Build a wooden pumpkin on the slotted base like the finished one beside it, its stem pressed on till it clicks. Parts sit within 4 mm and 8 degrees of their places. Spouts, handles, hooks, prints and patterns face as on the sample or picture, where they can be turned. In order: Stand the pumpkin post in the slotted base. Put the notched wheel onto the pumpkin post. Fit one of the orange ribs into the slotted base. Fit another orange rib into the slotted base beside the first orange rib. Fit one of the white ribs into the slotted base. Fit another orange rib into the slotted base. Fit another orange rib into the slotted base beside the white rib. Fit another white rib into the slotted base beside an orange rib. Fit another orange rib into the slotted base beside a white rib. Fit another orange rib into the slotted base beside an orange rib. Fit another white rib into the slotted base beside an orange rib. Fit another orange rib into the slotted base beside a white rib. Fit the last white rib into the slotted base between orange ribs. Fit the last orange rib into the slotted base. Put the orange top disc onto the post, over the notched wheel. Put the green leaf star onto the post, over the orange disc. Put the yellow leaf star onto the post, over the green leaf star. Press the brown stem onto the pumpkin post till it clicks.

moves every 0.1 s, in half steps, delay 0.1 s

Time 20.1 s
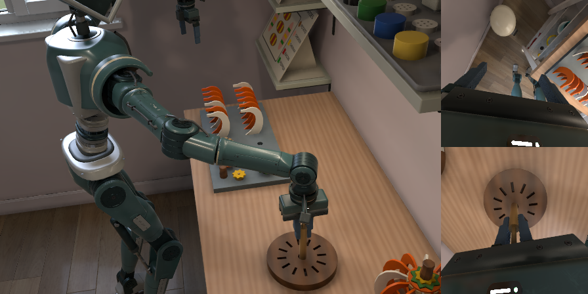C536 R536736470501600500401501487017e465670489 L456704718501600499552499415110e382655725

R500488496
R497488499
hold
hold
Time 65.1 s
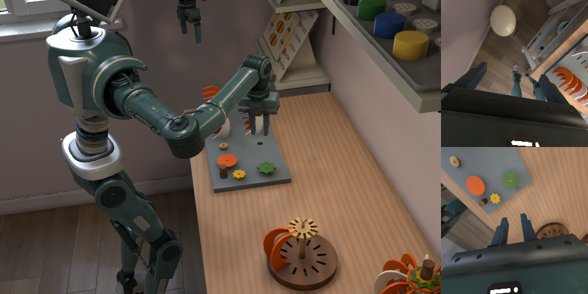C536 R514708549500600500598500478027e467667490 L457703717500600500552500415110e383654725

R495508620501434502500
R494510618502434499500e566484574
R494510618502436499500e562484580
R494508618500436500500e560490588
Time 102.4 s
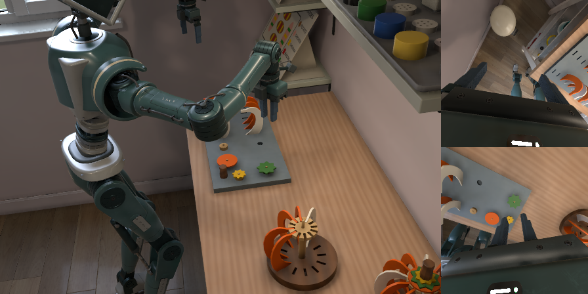C536 R521706569500600499581499442027e484664507 L457703717500600500552500415110e383656725

R484494599502406499500 Le502496499
R484494599500406500500
R484494599501406502500
R484496599501406502500
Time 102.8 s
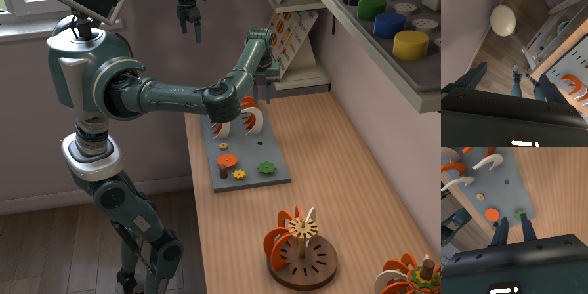C536 R518705590500600500600500507027e492661521 L457703717500600500552500415110e383655725

R483496601502408499500
R483496601502408499500
R484496603500410500500
R483498606500412500500
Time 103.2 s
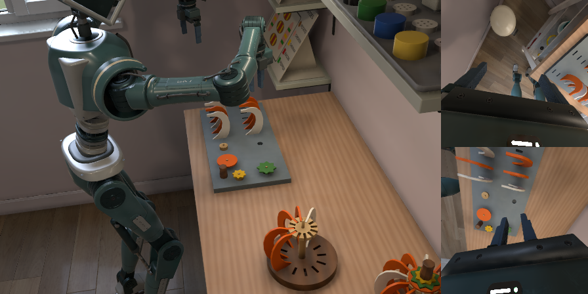C536 R515704609500600500579500562027e497660535 L457703717500600500552500415110e383655725

R482500609500414500500
R481498609502416499500
R481498611502420499500
R481500614500424500500
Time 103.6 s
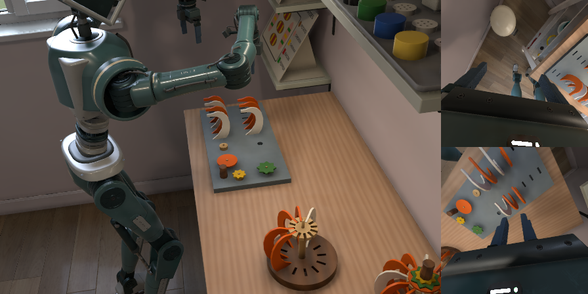C536 R511704632499600500528500596027e499660556 L457703718500600500552500415110e383655725

R483502601499438498500
R487502574501456497500
R494502541502476499500
R499500516500490500500
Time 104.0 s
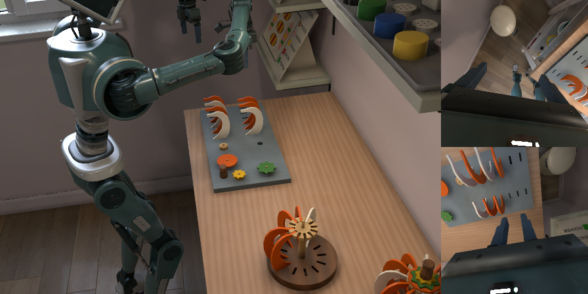C536 R507704651500600500487500599027e495660579 L457703718500600500552500415110e383655725

R500500504
R500500500
hold
hold
hold
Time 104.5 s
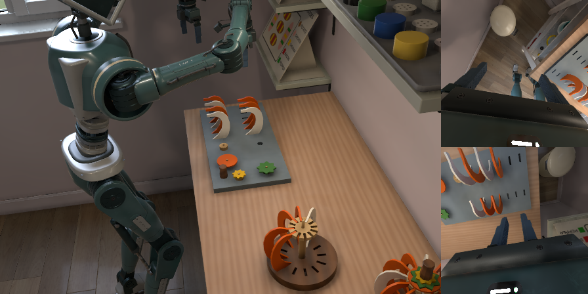C536 R507704652500600499486501599027e495660579 L457703718500600500552500415110e383655725

R501500497
hold
hold
hold
B499498500
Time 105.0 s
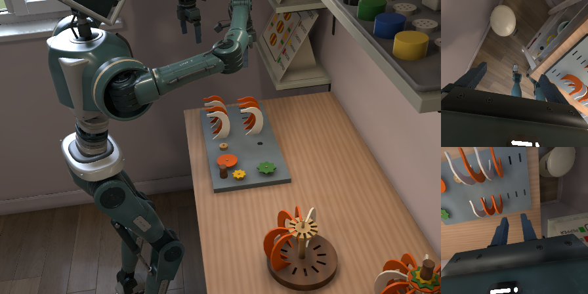C536 R507704652500600499486501599027e495660579 L457703718500600500552500415110e383655725

B497493499
B494486499
B490479498
B487473497
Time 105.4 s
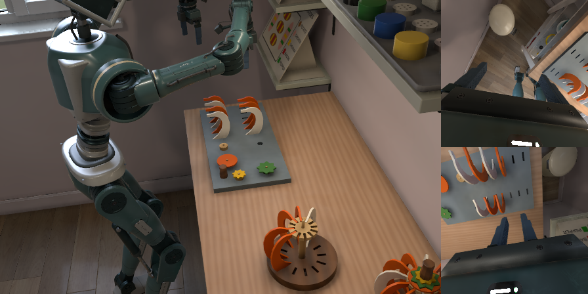C536 R508704647500600499486501599027e495660576 L458703713501600500552499415110e383655722

B485468497
B485466497
B485467497
B485469497
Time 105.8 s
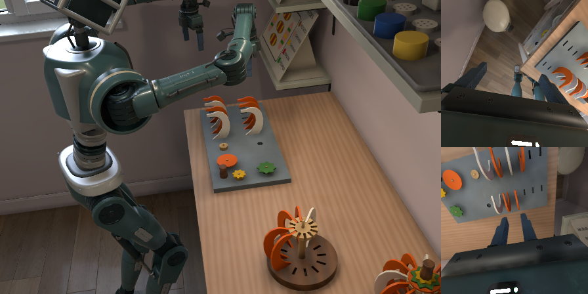C536 R511704629500600499487501599027e497660557 L461703696500600500551500414110e387655704

B487473497
B490478498
B493484498
B496492499
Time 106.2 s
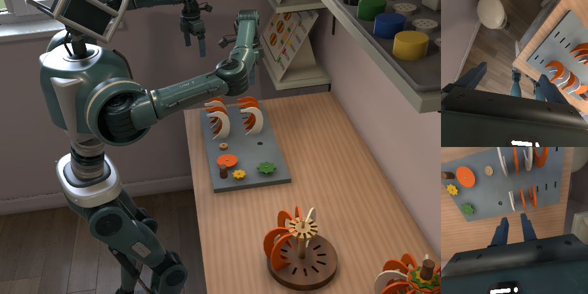C536 R512704618500600500488500599027e497660547 L462703685500600500550500414110e388655695

hold
R499500503500500500500
hold
hold
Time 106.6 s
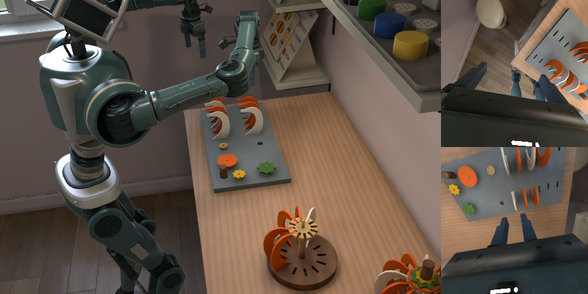C536 R512704617500600499488500599027e498660545 L462703684500600500550499414110e388655693

hold
hold
hold
R505518502 L488500506
R508538503 L472500515
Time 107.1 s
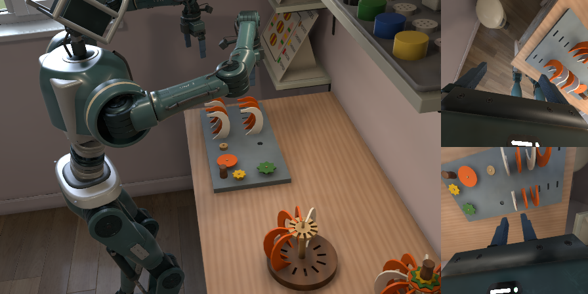C536 R512704617500600500488500599027e498660545 L462703684500600500550500414110e388655693

R508570503 L450500526
R505588502 L434500534
R504582500 L427498538
R502554499 L431498536
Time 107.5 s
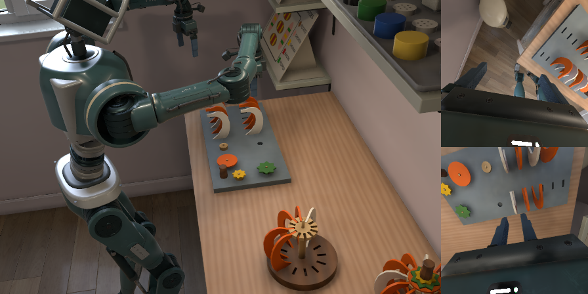C536 R513717617499600499488500599027e498666545 L453703689501600500550499414110e379657695

R500526500 L456500523
hold
hold
hold
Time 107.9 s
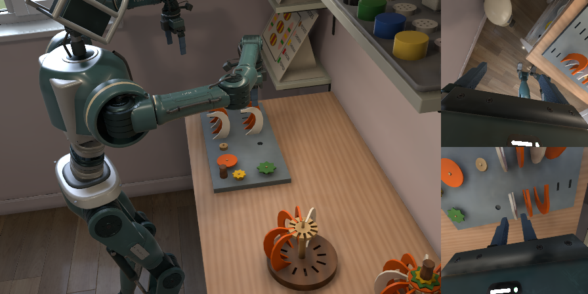C536 R513725617500600500488500599027e498670544 L443703694501600500550499414110e369658697

hold
hold
hold
R499500503
hold
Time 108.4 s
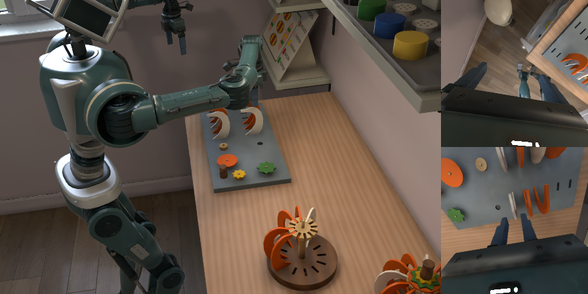C536 R513725617499600500488500599027e498670545 L444703693501600500550500414110e369658697

hold
hold
R502520499 L488500506
R502540499500500500495 L477500512
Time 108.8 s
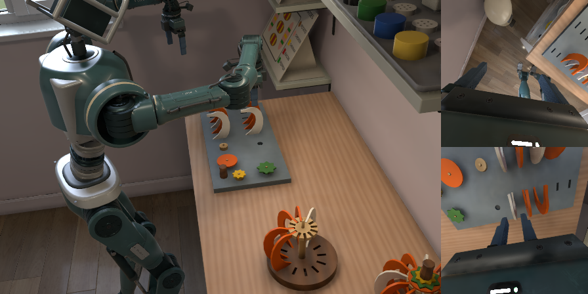C536 R513726618499600500488500599027e498670545 L443703694500600500550500414110e368659697

R500552500 L481500510
R500552500
R500540500
R500522500500500500478
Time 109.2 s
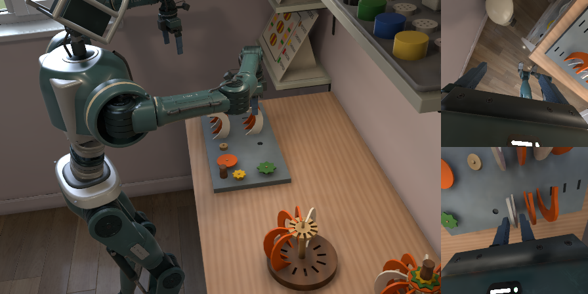C536 R513735618499600499488500599022e498674545 L440703695501600500550499414110e366659697

hold
hold
hold
R500496500
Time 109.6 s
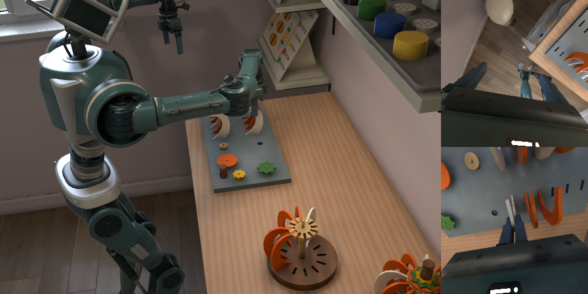C536 R513737618499600499488501599005e498676545 L440703695501600500550499414110e366659697

R500478500
R502452499
R501420493500502500500
R501402479500506500500
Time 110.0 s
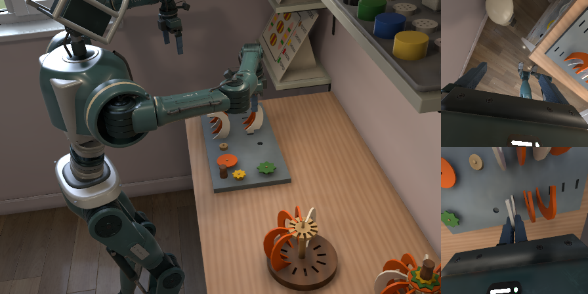C536 R514730617500600500488500599005e498673545 L440703695501600500550499414110e366659697

R503422437500516500500
R506456395501528502500
R508478372501536502500
R508480369499540503500
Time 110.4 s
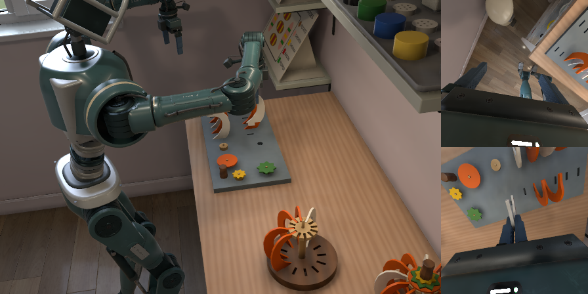C536 R515716602500600500502500600005e501666532 L440703695501600500550499414110e366659697

R507478370498544501500
R507478370498548501500
R507480367498550501500
R508480369498552501500
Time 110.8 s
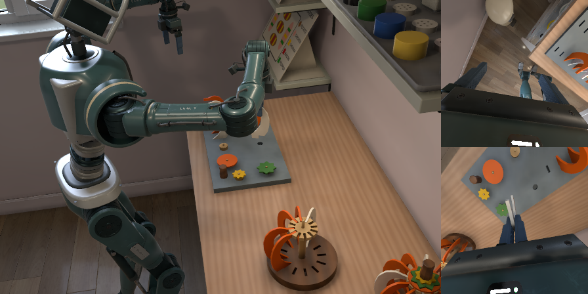C536 R516711571500600500538500592005e499665499 L440703695501600500550499414110e366659697

R507480370500552500500e455496388
R508480372500554500500e448494396
R508482372499556503500
R508482372499556503500 L500498500
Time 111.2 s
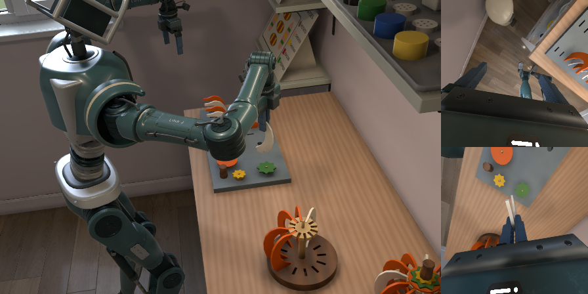C536 R518707544500600500571500570005e489665477 L440703695501600500550499414110e366660697

R508482372498554501500
R507482370498554501500
R508482372500556500500
R508484372500556500500
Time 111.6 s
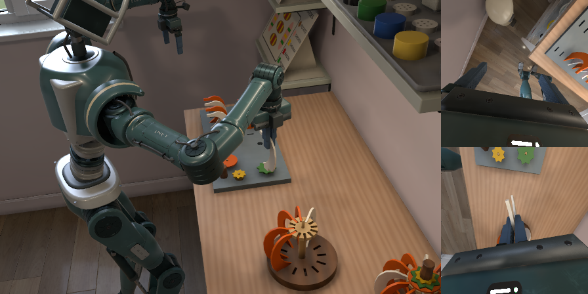C536 R519703521499600500591501541005e478667465 L440703695501600500550499414110e366659697

R508484372497554499500
R508486372498552501500
R508486372500550500500
R507490370498548501500
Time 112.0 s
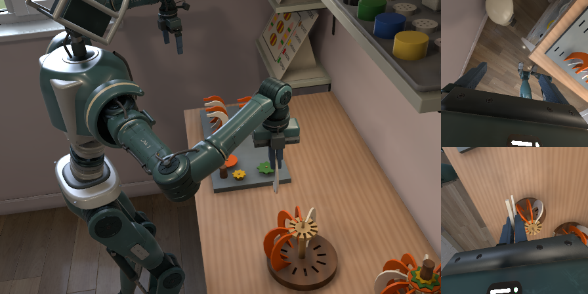C536 R521700490499600501600501498005e462670453 L440703695501600500550499414110e366659697

R507492370497546499500
R507494370497544499500
R507498370498540501500
R507512375498534501500e486506494 Le498500501
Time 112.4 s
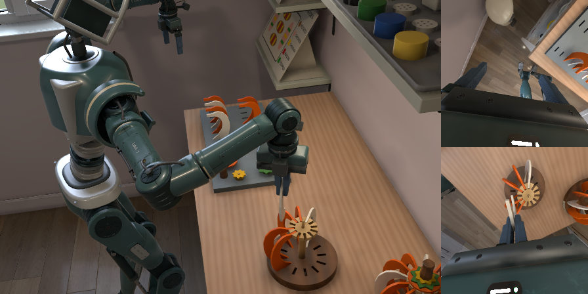C536 R523698466499600500595501469005e456670450 L440703695501600500550499414110e366659697

R505548402497526499500e480510492
R504586439499516498500e477510491 Le497492499
R503614471497508499500
R503620492
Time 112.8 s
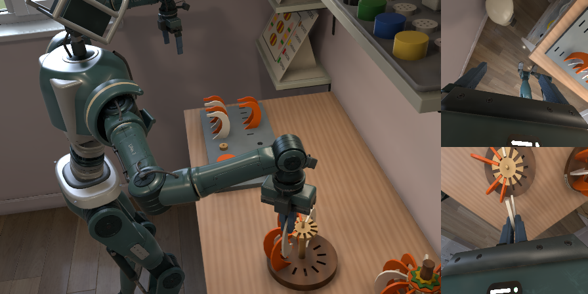C536 R524711448499600500589501454005e452672448 L440703695501600500550499414110e366659697

R500598500
R501566502
R501532502
hold
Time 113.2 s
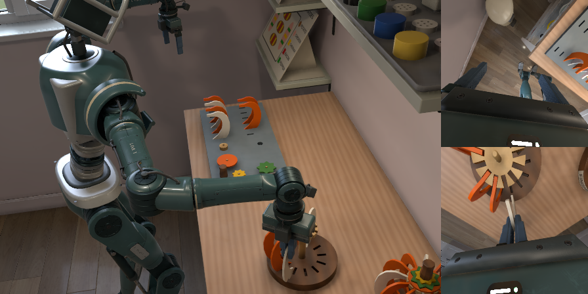C536 R524729448499600499588500453005e450672447 L440703695501600500550499414110e366658697

R500500500
hold
R500500500
hold
R505500509
R512500523
R517502532
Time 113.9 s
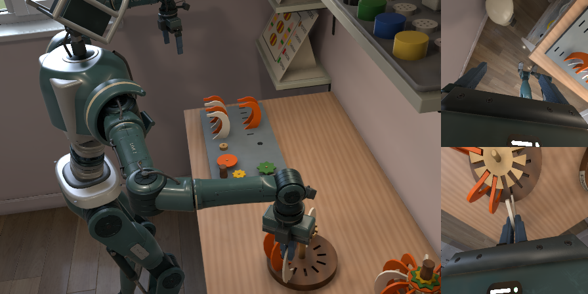C536 R524730448499600500588500453005e450672447 L440703695501600500550499414110e366658697

R518506529
R512508519
R506508511
R502510504
